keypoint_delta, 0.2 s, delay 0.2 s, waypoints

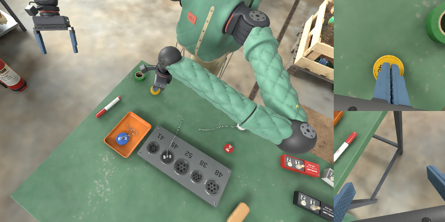R -397 537 532, 7 78 -62, -99 0 -11, 110. L -11 683 468, -26 97 2, 10 0 100, 1. Camera 1590, 6 89 45, 100 -7 0

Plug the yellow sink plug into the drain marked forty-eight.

R501499498499502503499502503 L506456489499499495499499504
